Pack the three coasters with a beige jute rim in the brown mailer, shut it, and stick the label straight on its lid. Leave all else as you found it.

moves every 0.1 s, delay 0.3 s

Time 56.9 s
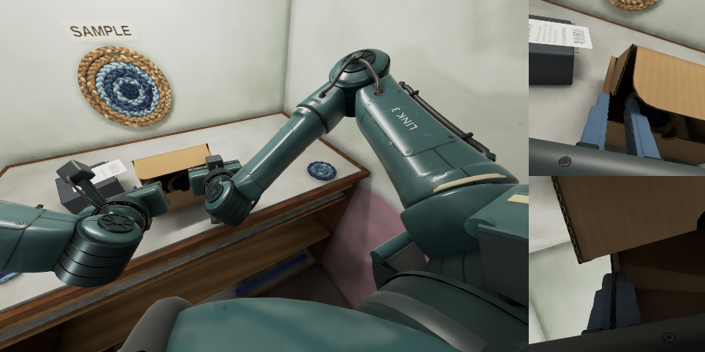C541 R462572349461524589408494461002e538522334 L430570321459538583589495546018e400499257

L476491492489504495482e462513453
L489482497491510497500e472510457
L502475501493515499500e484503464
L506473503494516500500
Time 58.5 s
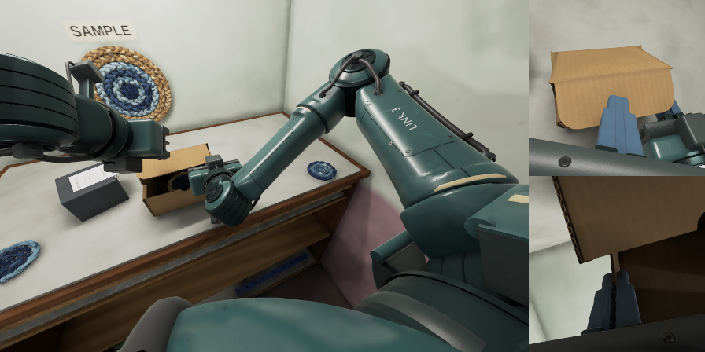C541 R462572349461524589408494461002e538522334 L446553326495571571600499508000e395489240

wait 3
L499500500
hold
L499501500
hold
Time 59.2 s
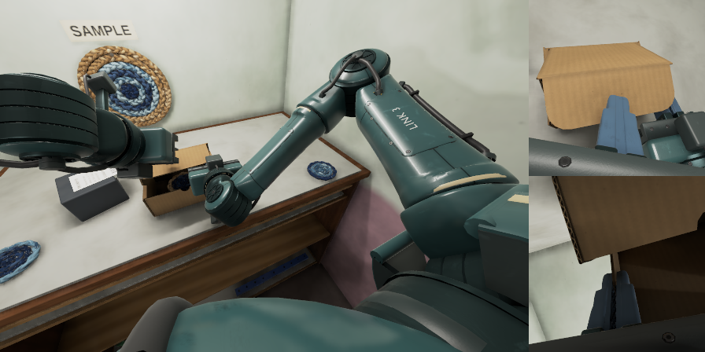C541 R462572349461524589408494461002e538522334 L447556327495570571600499508000e396490243

hold
hold
L500501502500501500500
L499503503500501501500
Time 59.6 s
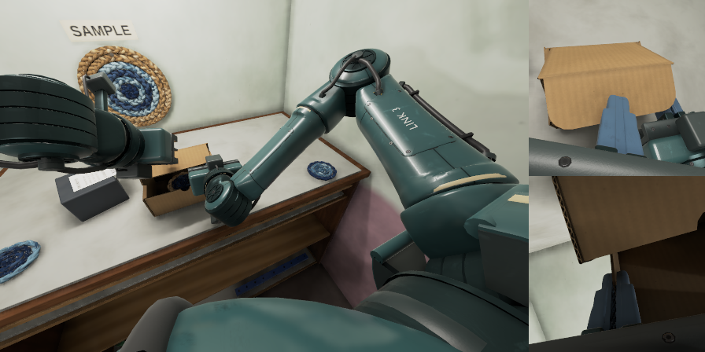C541 R462572349461524589408494461002e538522334 L447556327495570571600499508000e396490243

L499504503
R500501501500501500516 L500504503499501501500
hold
hold
hold
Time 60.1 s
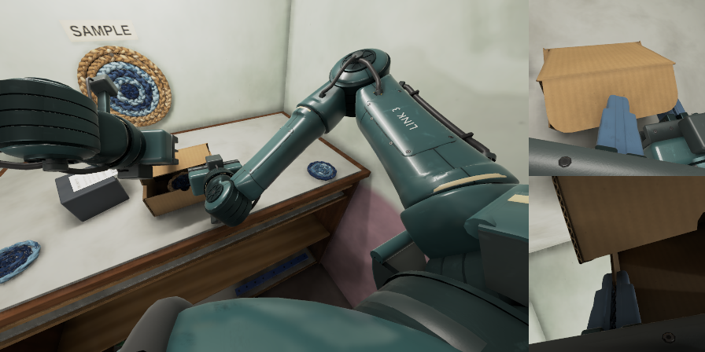C541 R462572349461524589408494461002e538522334 L447557328495570571600500507000e396491244

R500499499499500500500
R502498494498500499500
R505498489496500498500
R507498484494500497500
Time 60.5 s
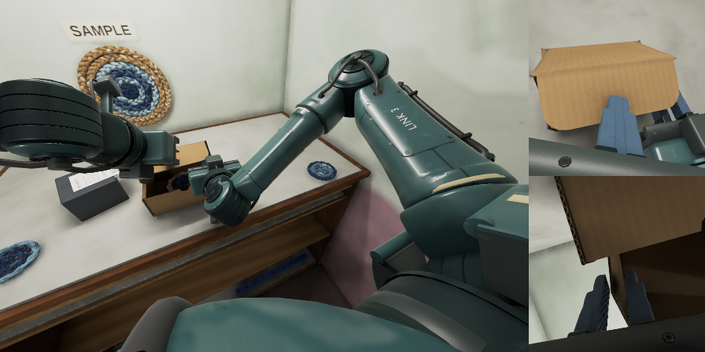C541 R462573349462524589408495462018e538522334 L447557328495571570600500506000e396491244

R509498482493500496500
R509498483491500496500e506490498
R511500486489500495500e511490498
R515501495489500494500
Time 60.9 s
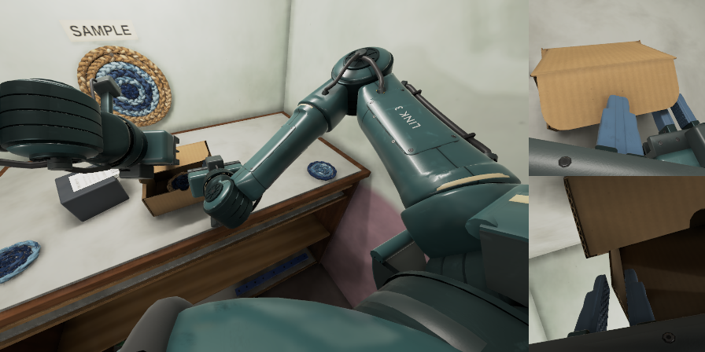C541 R463572345462530588408495462018e539521334 L447557328495571570600500506000e396491244

R519501504489500494500
R524499512488500495500
R526496518488499495500
R517490522489493497500 L500501500
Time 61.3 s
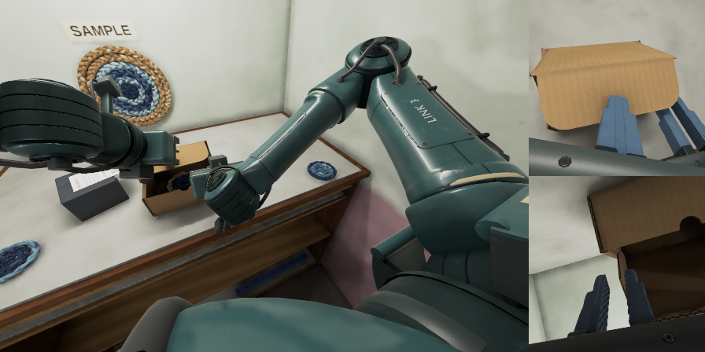C541 R467572339464543583407496463018e544517333 L447557328495571570600500506000e396491244

R506484523489487501540e552497486 L500503500
R501481523490484503540 L500506500
R500479524490484503540 L500508500
R499479523490483503540 L500509500500500500500
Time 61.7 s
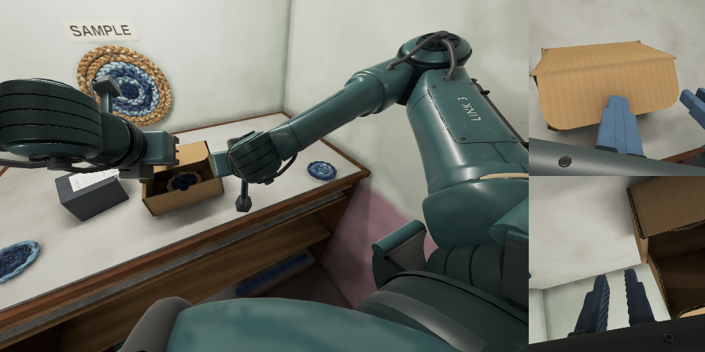C541 R477570346465560572409496460018e564516331 L447557328495571570600500506000e396491244

R498479523490483503540 L500509500
R495482520490483503540 L500507499
R491484518489484503500 L500504500
R484489514489484502500 L500502500
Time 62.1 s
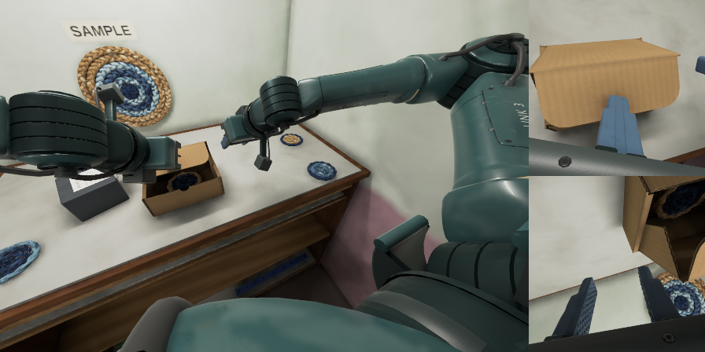C541 R478562356448568552420485441051e580517325 L447560328495571571600500506000e396493246

R475495510488484500500
R463502504487485499500
R455508499487486498500
R449512497486487497500
